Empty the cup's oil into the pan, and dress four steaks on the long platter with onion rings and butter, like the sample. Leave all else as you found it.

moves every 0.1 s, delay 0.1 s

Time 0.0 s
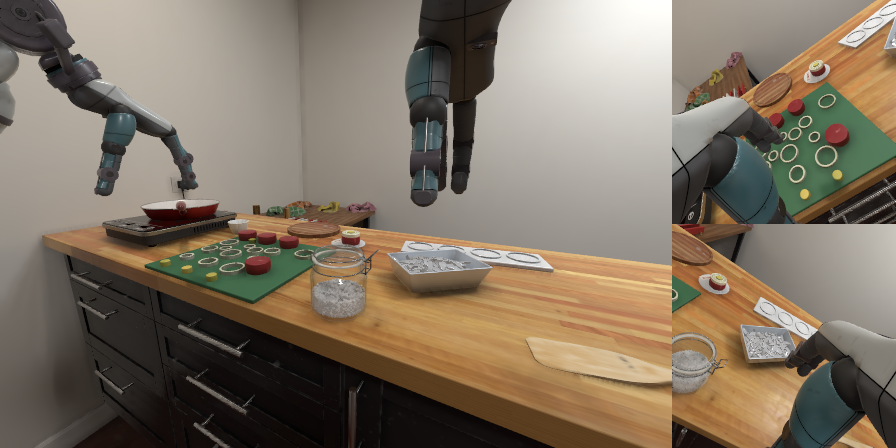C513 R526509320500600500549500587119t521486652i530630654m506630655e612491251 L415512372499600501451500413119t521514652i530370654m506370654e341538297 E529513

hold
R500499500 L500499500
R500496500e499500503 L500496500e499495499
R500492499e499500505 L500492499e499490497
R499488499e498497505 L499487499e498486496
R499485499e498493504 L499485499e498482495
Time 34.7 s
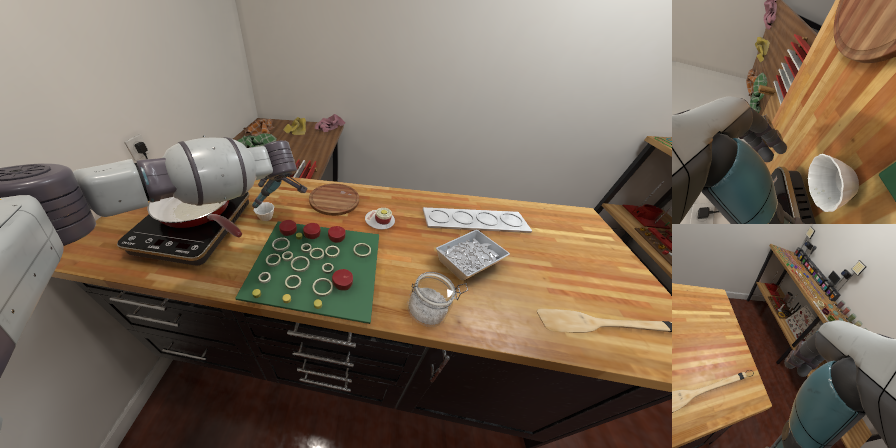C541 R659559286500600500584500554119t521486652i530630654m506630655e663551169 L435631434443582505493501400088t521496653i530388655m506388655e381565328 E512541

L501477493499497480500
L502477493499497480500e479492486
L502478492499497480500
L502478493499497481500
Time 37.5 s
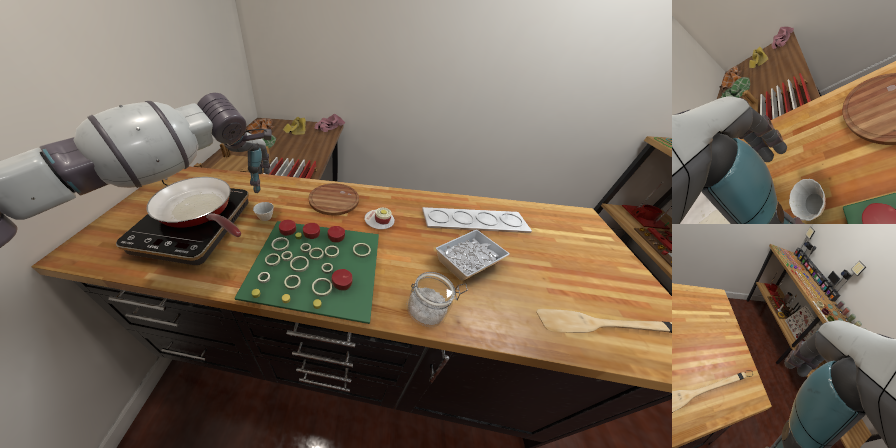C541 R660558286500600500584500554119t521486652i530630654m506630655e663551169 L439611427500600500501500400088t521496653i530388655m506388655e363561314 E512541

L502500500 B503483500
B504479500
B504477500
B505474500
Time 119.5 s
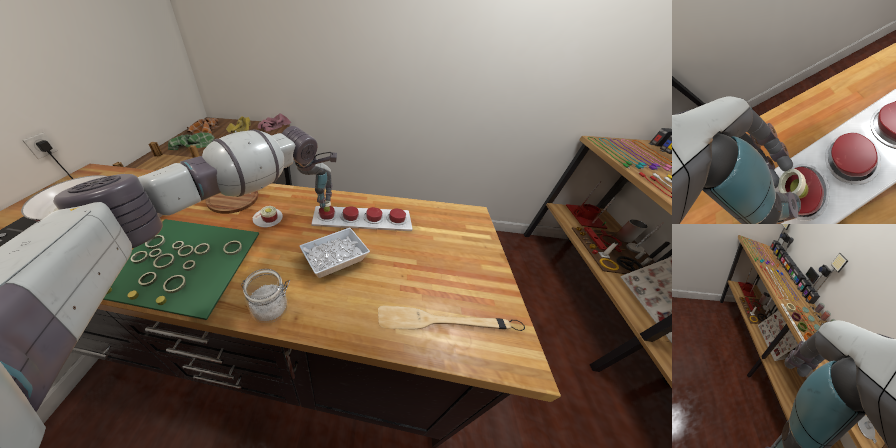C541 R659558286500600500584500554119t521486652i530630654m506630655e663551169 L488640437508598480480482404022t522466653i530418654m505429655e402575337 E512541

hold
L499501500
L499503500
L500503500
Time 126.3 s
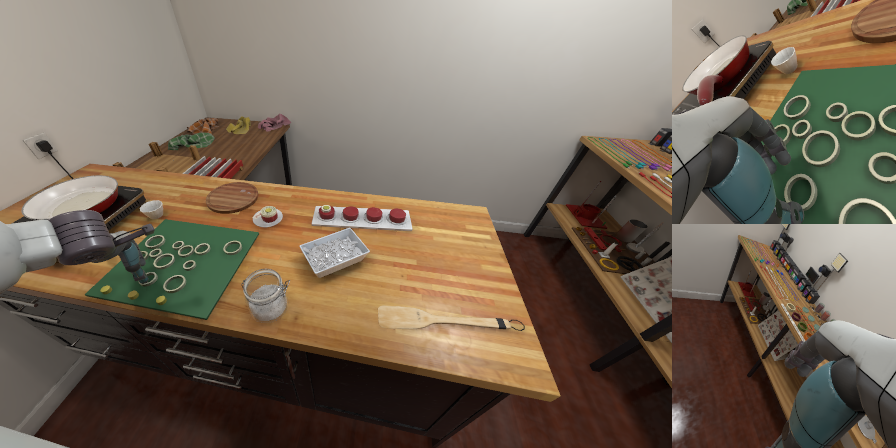C541 R659558286500600500584500554119t521486652i530630654m506630655e663551169 L364646361500600500564500424047t521476653i530408655m505409655e327544250 E512541

L500514500
L500510499
hold
L500501500
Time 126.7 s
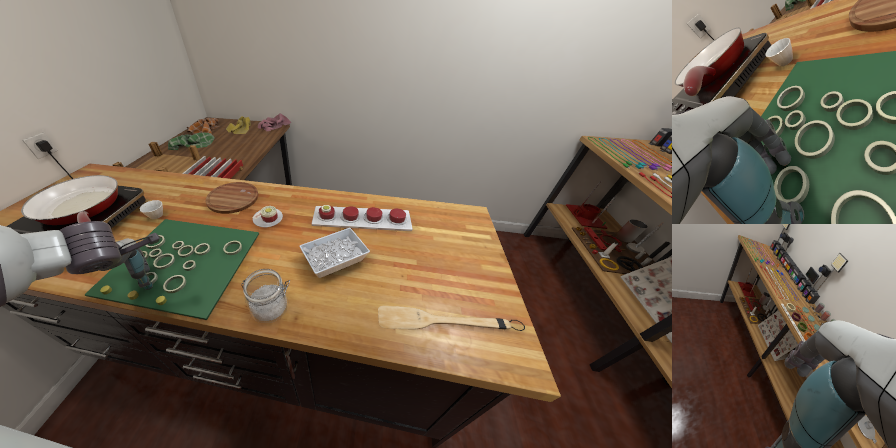C541 R659558286500600500584500554119t521486652i530630654m506630655e663551169 L364652361500600500564500424047t521476653i530408655m505409655e328546252 E512541

hold
hold
Lt500497500i500503500m501504500
Lt500495500i500505500m501505500
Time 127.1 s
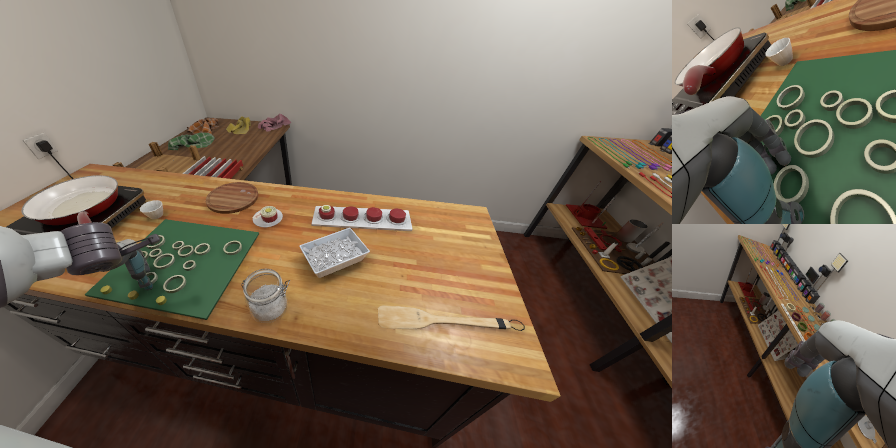C541 R659558286500600500584500554119t521486652i530630654m506630655e663551169 L364652361500600500564500424047t521476653i530408654m505409655e328546252 E512541

L500501500m500506500
Lt500496500i500505500m500505500
Lt500501500i499500500m500505500
Lm500505500
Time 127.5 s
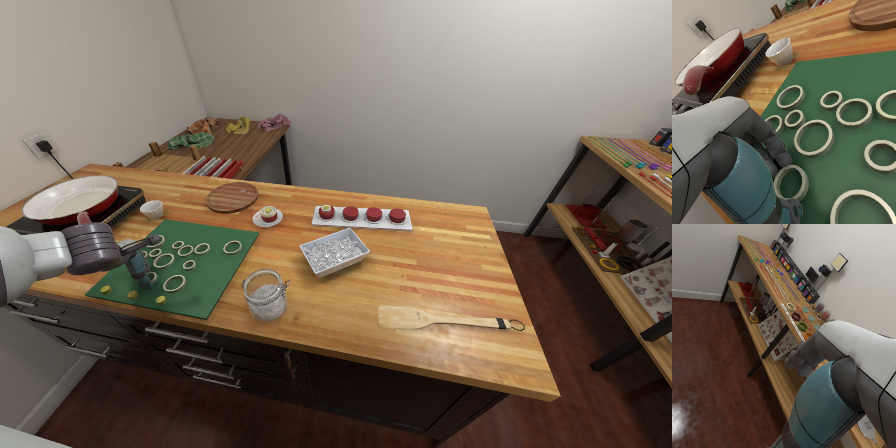C541 R659558286500600500584500554119t521486652i530630654m506630655e663551169 L364652361500600500564500424039t521472653i530412655m506415655e328546252 E512541

Li500499500m500506500
Lt500497500i500502500m500500499
Lt500494499i500503499
hold
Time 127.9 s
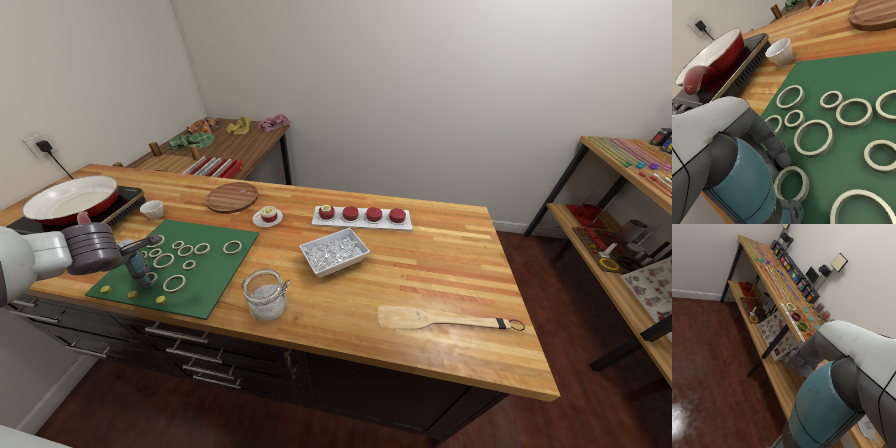C541 R659558286500600500584500554119t521486652i530630654m506630655e663551169 L364652361500600500564500423038t521474653i530412655m506419655e328546252 E512541

Li500503500m500501500
L500495500501500501500m500502500
L500485500
L504471503500501500500
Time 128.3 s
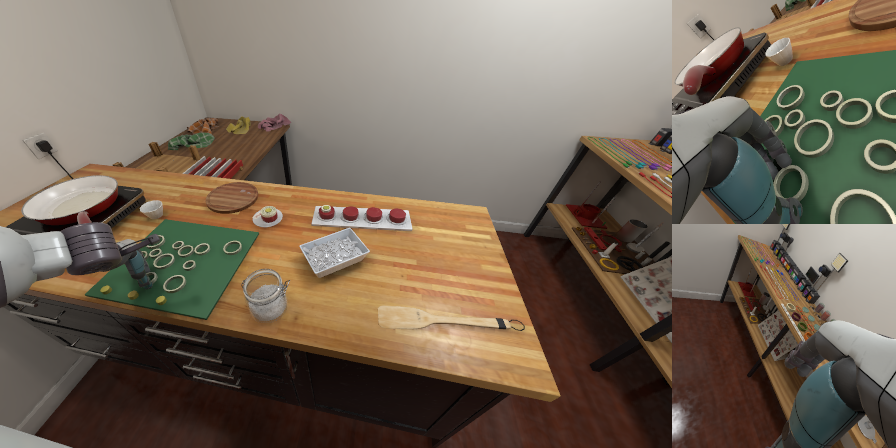C541 R659558286500600500584500554119t521486652i530630654m506630655e663551169 L364651361499600501564501423036t521471653i530413655m506418654e328545251 E512541

L511460507499502499500
L522461513499505499500
L535473521498507498500
L545488528498509498500
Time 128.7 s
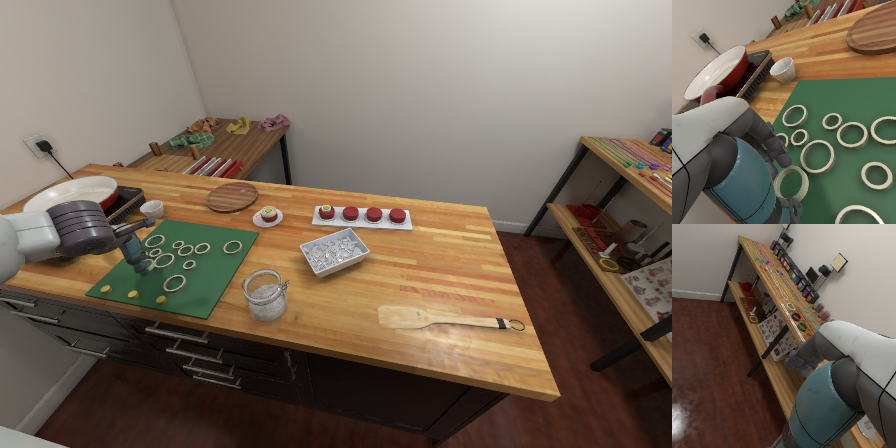C541 R659558286500600500584500554119t521486652i530630654m506630655e663551169 L368638364500600501562500422036t521471653i530413655m506418654e328544250 E512541

L549497531498510498500
L549500531498510498500
L548500530498510498500
L549499530499510498500
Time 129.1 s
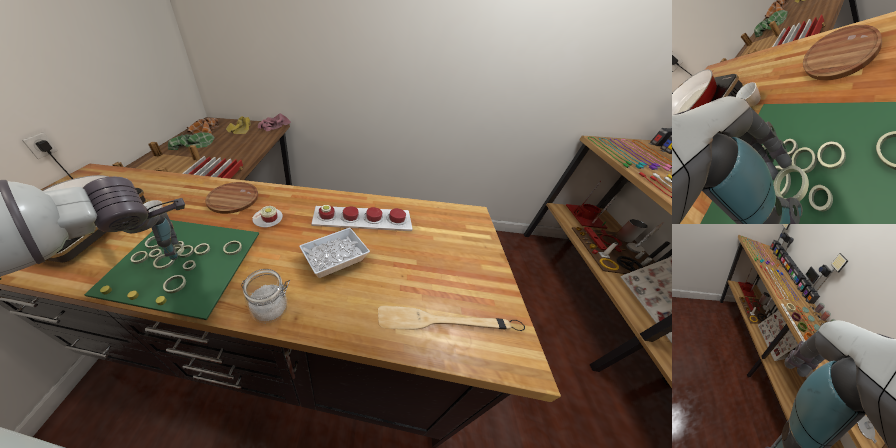C541 R659558286500600499584500554119t521486652i530630654m506630655e663551169 L387635375502600497551496414036t521471653i530413655m506418654e331551263 E512541

L549500529499510498500e517515540
L549500530499510498500e519514540
L548499531499510498500e521512540
L549501530498510497500
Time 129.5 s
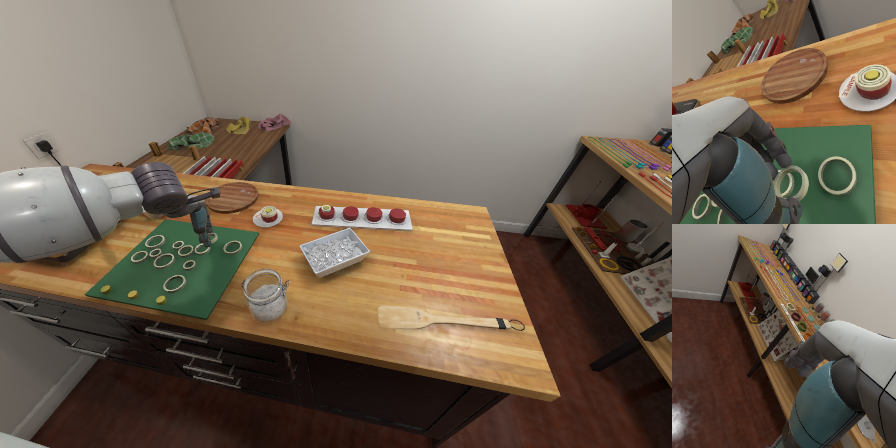C541 R659558286500600500584500554119t521486652i530630654m506630655e663551169 L407634387504600495538493408036t521471653i530413655m506418654e338558281 E512541

L549500530499510497500
L549500529499510498500
L549500529499510498500
L549500530499510498500e531509538
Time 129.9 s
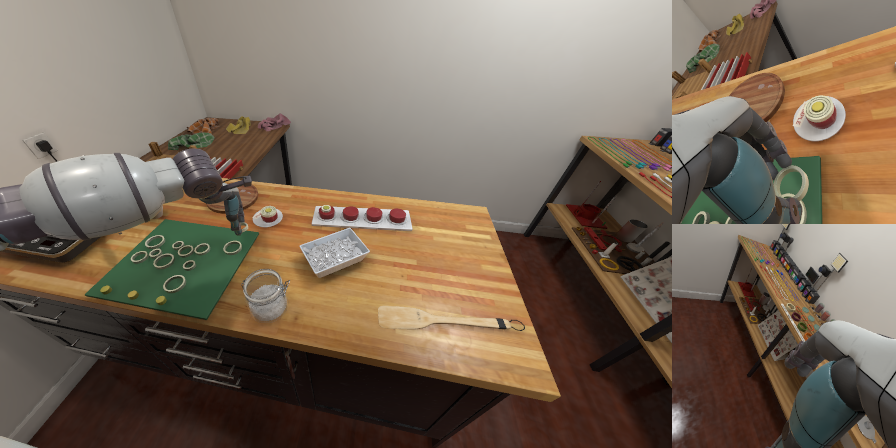C541 R659558286500600499584500554119t521486652i530630654m506630655e663551169 L429635401506599491523489403036t521471653i530413655m506418654e351565300 E512541

L549500530499510498500
L549500530499510498500
L549500530499510498500
L548500530499510497500
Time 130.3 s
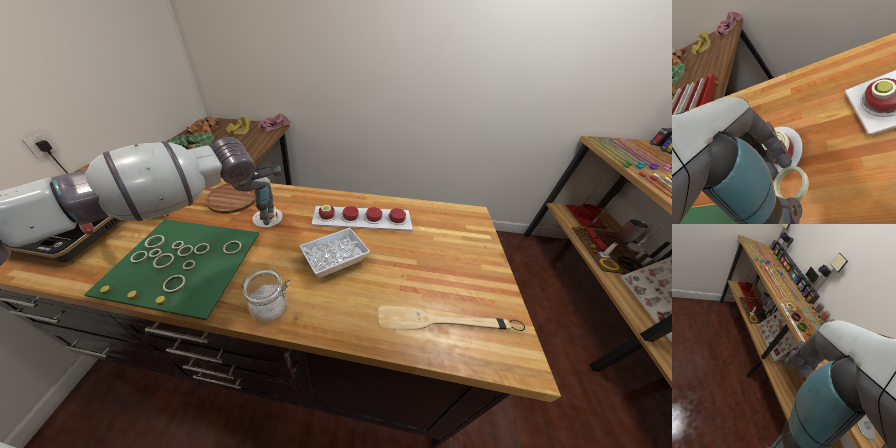C541 R659558286500600499584500554119t521486652i530630654m506630655e663551169 L446634411507599488510487401036t521471653i530413655m506418654e361567312 E512541

L549500530499510497500e540504532
L549500529499510498500
L549499530499510498500
L548501529499510498500
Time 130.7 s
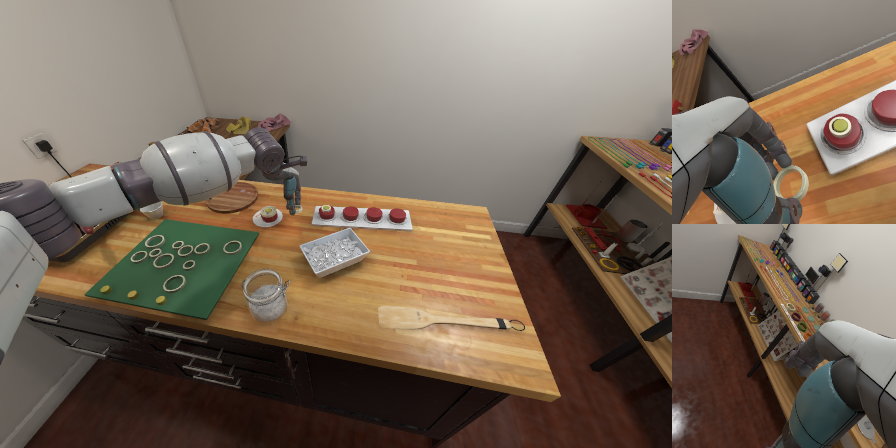C541 R659558286500600500584500554119t521486652i530630654m506630655e663551169 L466634423509598484496484401036t521471653i530413655m506418654e378570325 E512541

L548501529499510498500
L541504524499508498500
L528511517500505498500e530504513
L514516509501502499500
